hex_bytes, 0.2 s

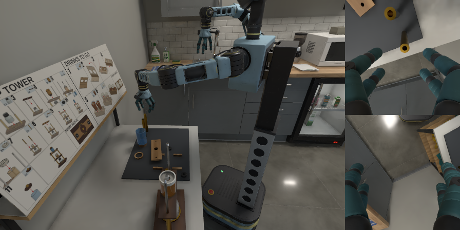R 209 241 1277, 0 100 0, -55 0 -84, 112, tips 19 -66 131, 19 66 131, -19 66 131, -19 -66 131. L -189 541 1021, 1 100 -1, -90 1 44, 59, tips 19 38 131, 19 -38 131, -19 -37 131, -19 37 131. Base. Camera 719, -2 50 86, 100 3 0

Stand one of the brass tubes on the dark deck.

8017FA8008008008000008008008008008008008008008008008008007E4806805800800800778800800800800800800800800800800800800800800800
